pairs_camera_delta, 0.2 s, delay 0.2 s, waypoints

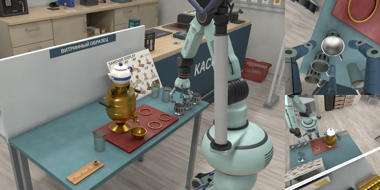R 232 29 1760, -4 89 45, -75 -32 57, 82, tips 0 -49 147, 42 25 147, -42 24 147. Base. Camera 879, 3 -90 -44

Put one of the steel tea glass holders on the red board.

position x=-2 y=+37 z=+18 rotation rx=+0.3 ry=+0.3 rz=+0.6 grip=-18 thumb thumb_x=+0 thumb_y=+10 thumb_z=+0 index index_x=-8 index_y=-5 index_z=+0 middle middle_x=+9 middle_y=-5 middle_z=+0 | base forward=+0 left=+0 turn_left=+0.0
